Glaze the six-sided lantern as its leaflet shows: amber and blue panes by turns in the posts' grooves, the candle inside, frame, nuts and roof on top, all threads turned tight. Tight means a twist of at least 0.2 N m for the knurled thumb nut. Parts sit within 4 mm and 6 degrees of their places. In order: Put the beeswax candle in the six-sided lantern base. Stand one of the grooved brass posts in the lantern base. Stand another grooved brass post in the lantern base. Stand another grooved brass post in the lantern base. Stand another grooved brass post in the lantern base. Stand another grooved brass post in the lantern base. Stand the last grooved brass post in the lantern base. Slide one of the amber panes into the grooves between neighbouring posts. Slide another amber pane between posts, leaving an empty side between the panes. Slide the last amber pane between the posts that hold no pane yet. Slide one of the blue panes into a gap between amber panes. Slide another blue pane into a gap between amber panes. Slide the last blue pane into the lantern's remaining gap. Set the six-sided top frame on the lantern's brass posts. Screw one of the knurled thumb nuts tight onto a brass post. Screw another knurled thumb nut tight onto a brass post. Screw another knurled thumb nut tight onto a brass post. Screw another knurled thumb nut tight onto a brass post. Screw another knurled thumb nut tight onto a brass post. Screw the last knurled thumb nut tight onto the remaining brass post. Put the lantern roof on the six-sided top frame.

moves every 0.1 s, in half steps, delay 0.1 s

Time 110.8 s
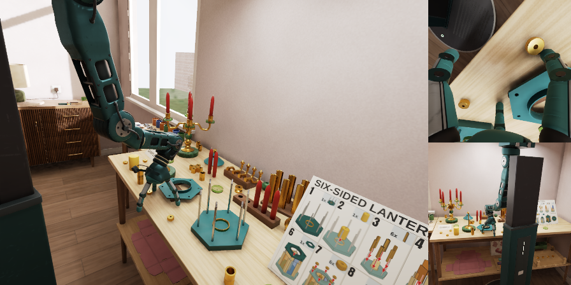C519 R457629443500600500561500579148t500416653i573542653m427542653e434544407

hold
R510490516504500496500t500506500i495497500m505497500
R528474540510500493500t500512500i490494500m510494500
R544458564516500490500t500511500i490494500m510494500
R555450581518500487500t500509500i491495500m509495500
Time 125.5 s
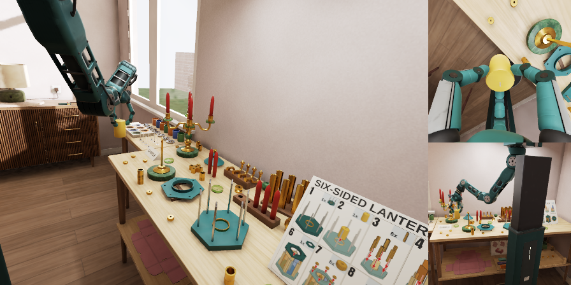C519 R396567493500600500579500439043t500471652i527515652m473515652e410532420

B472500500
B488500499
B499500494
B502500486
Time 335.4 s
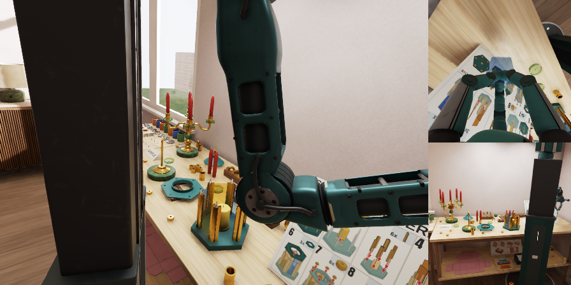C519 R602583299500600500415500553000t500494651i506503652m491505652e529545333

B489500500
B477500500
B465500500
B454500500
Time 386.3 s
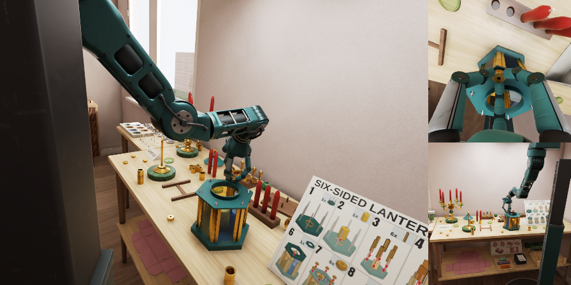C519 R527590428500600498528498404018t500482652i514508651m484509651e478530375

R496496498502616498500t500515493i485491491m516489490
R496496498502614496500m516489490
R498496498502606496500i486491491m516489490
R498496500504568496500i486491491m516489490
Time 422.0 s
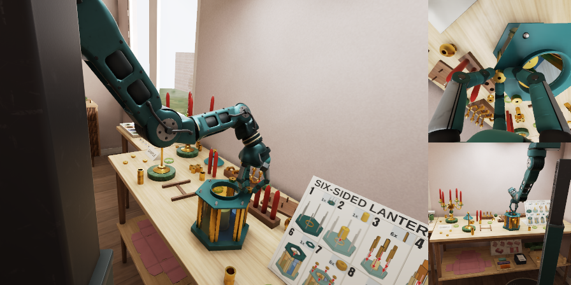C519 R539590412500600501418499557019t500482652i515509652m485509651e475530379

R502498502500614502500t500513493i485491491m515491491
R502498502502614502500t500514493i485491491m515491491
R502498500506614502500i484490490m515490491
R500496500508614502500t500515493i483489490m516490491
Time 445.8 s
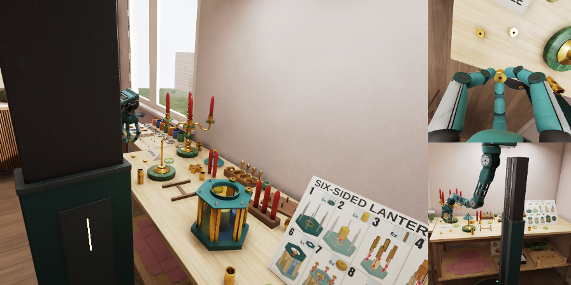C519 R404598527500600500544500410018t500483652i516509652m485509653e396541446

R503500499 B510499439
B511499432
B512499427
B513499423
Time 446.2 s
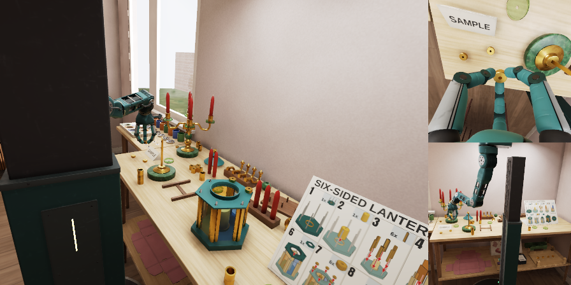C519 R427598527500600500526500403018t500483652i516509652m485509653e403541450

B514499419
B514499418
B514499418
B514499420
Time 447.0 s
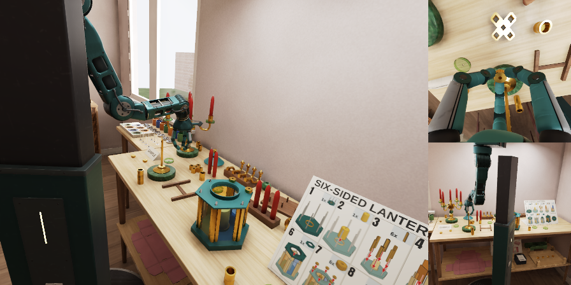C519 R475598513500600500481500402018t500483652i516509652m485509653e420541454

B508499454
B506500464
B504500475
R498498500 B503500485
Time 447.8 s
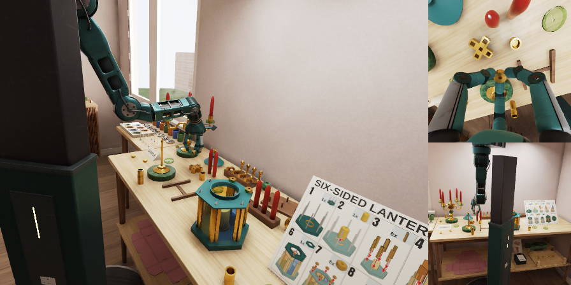C519 R487598506500600500469500405018t500483652i516509652m485509653e425541454

hold
R500500500
hold
Ri484489491m516490491
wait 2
R502484498500484500500i484489490m516490491
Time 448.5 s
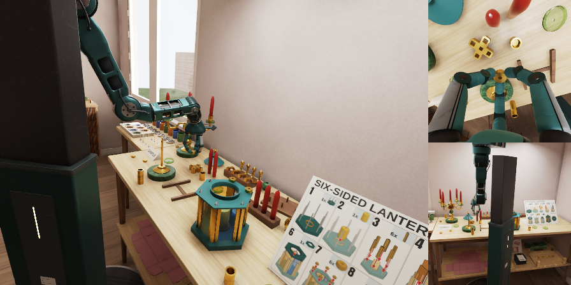C519 R486598506500600500469500405018t500483652i516509652m485509653e425541454

R503468493500466500500
R511454483500450500500
R516448472500438500500i484489491m516490491
R526450458500430500500i484489491m516490491
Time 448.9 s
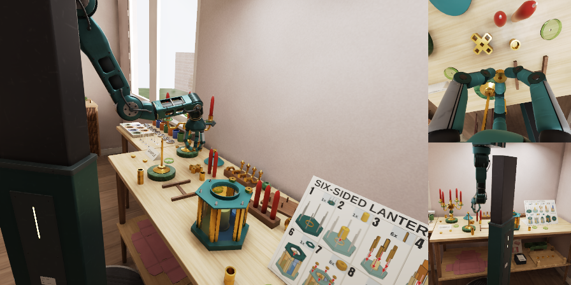C519 R488591504501600500496500400018t500483652i516509652m485509653e430539454

R532462448498426500500i484489491m516490491
R534472441498426502500i484489490m516490491
R543480442500426500500i484489490m516490491
R571486448501430487500i484489490m516490491
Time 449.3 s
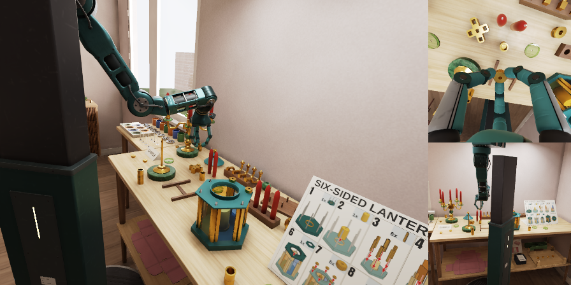C519 R494583493501600501548500412018t500483652i516509652m485509653e443532453

R597492455503436475500i484489490m516490491
R604496453499438467500i484489491
R596498451494436464500i484489491
R580498446487434468500i484489490m516490491
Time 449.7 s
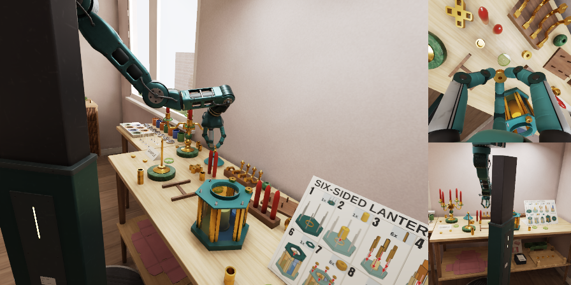C519 R515582482518598506582488444018t500483652i516509652m485509653e456522452

R564498443482434473500i484489490m516490491
R549498442481432478500i484489490m516490491
R537500443478432482500i484489491
R526498439475432489500i484489491
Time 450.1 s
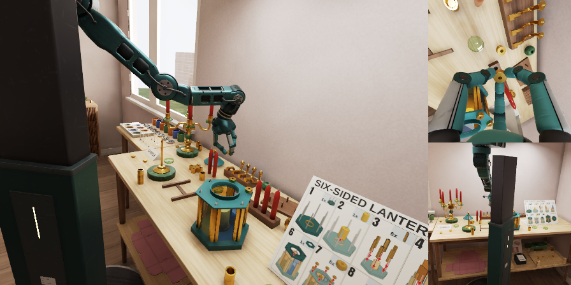C519 R528582470533594508594467492018t500483652i516509652m485509653e461517450

R517498437474432495500i484489491
R507498437473432500500i484489490m516490491
R496498435475432505500i484489490m516490491
R485498430474432512500i484489490m516490491
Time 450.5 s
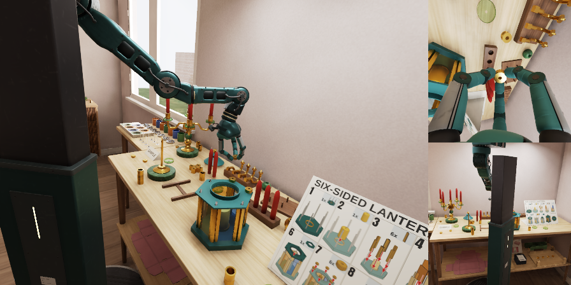C519 R531582457532595507584468545018t500483652i516509652m485509653e462516448

R476496425475432516500i484489491
R460498421476434523500i484489491
R448498419479436527500i484489491
R444498418485436528500i484489490m516490491
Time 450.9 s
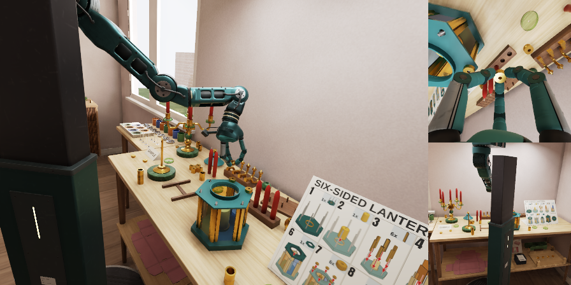C519 R524581440515599503554489583018t500483652i516509652m485509653e458521444

R446498420491434524500i484489490m516490491
R465498424495430515500i484489490m516490491
R486500425497428507500i484489491
R494500426498426500500i484489491
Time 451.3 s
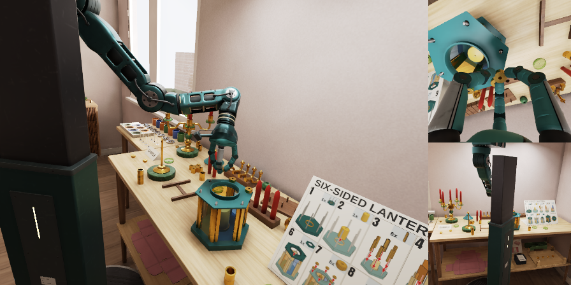C519 R515581423500600501508499600018t500483652i516509652m485509653e450529437

R493500428498426500500i484489491m516490492
R491500428498426500500i484489490m516490491
R491502428500426498500i484489490m516490491
R491506428500428498500i484489490m516490491
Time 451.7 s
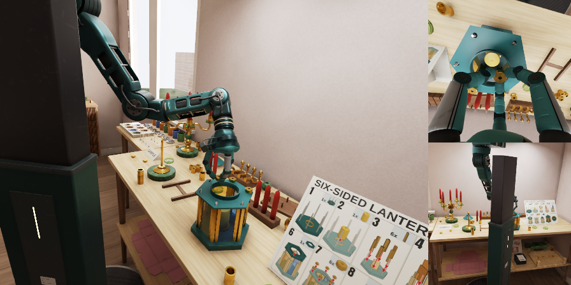C519 R514581407499600500455500589018t500483652i516509652m485509653e441535430

R491508430500430498500i484489491m516490491
R494514444500442498500i484489491m516490491
R496520462500458500500i484489491m516490491
R496514482498478500500i484489490m516490491
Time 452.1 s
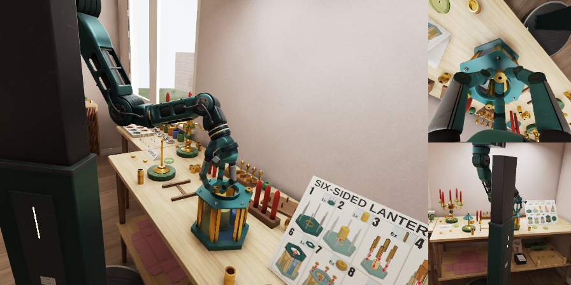C519 R512583394500600500420500560018t500483652i516509652m485509653e436537424

R499504496498492498500i484488490m516490491
Rt500512495i487490492m513491493
Rt500510496i489491494m511492495
R500500498i489491494m511492495
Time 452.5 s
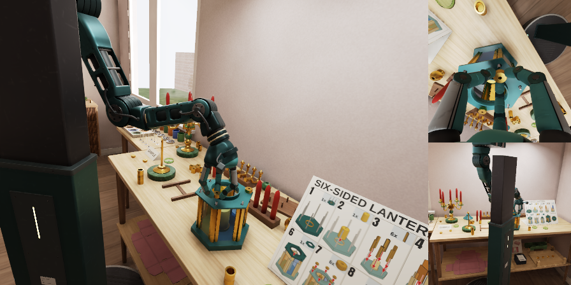C519 R512585393500600500416501554019t500483653i516509652m485509653e435537424

R502506491i489491494m511492494
R503510487i489491494m511492494
R502514489500500502500i489491493m511492493
R501514496i489491494m511492494
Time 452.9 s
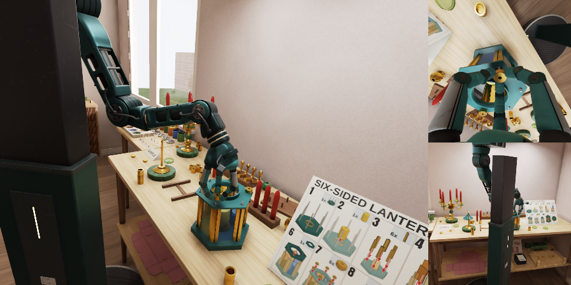C519 R513586391500600500416500555019t500483653i516509652m485509653e436537423

R500516498i489491494m511492494
R500514500500508498500i489491494m511492494
R498510500500544500500i489491494m511492494
R498504500500584500500i489491494m511492494
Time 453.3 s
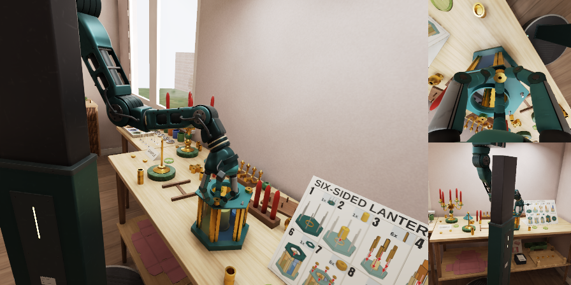C519 R513589391500600500420500559019t500483653i516509652m485509653e437536423

R498502500500606500500t500512495i488490493m512491493
R498502502500614500500t500513494i486489492m514490492
R498502502500616502500t500514493i485488491m516489491
R500502502500614502500i485488491m515489491
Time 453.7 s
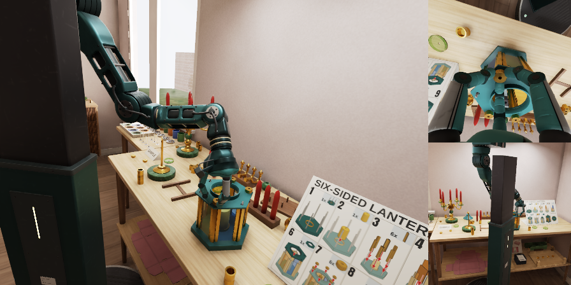C519 R513589391501600500484500599019t500483653i516509652m485509653e447530424

R500502502500614502500i485488490m515489491
R498502502502616500500i485488490m515489491
R498500502505614495500i485488490m515489491
R498500502509614492500i485488491m515489491
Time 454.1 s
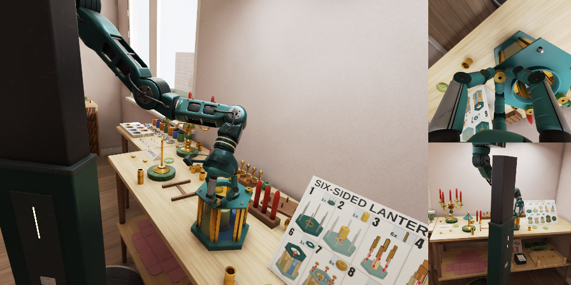C519 R513590390502600500563499577018t500483652i516509652m485508653e462516419

R498500502510614490500i485488491m515489491
R498500502507616486500i485488491m515489491
R499498504504614489500i485488491m515489491
R501498504502614491500i485488491m515489491
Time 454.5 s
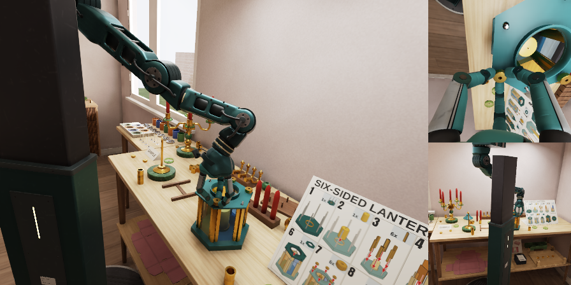C519 R512590390511599499599489504018t500483652i516509652m485509653e465509412

R503500503503614495500i485488491m516489491
R505500503504614501500i485488490m516489490
R504500501509614504500i485488490m516489490
R504500501511614506500i485488490m516489490
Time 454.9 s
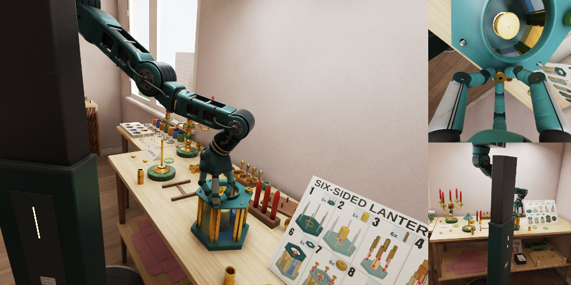C519 R512589391507599492569489429019t500483652i516509652m485509653e463508407

R504500499513614503500i485488490m516489490
R504502499511614502500i485488490m516489490
R502502500508614500500i485488491m516489491
R502502500506614499500i485488491m516489491
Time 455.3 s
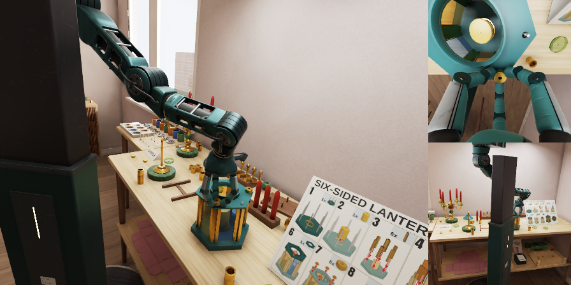C519 R512590391499600498493498400018t500483652i516509652m485509653e453519406

R502502500502614498500i485488491m516489491
R500502500500614498500i485488491m516489491
R500502500500614498500i485488491m516489491
R500502500498614498500i485488491m516489491
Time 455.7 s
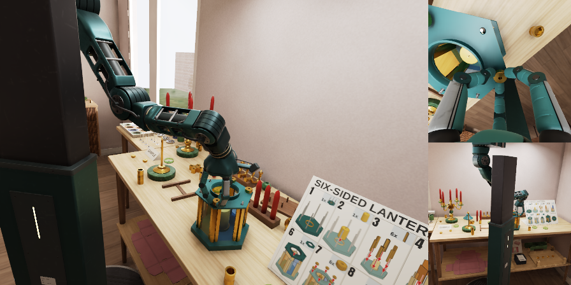C519 R512590391499600500421500439018t500483652i516509652m485509653e440532413

R500502500498612498500i485488491m515489491
R500500500500608498500i485488491m515489491
R500500500500574498500i485488491m515489491
Ri485488491m515489491
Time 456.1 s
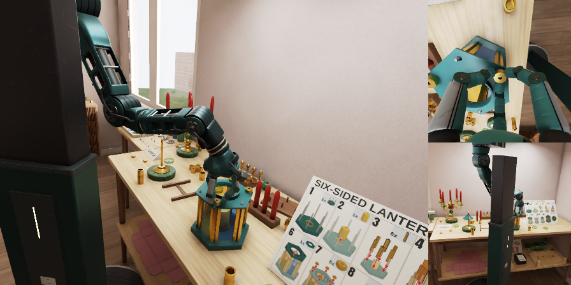C519 R513590391500600500401500513018t500483652i516509652m485509653e435537420

R500500500498506500500t500512495i487488492m514489492
Rt500510496i490490494m510492494
Ri490490494m510492494
Rt500509496i491492495m509493495
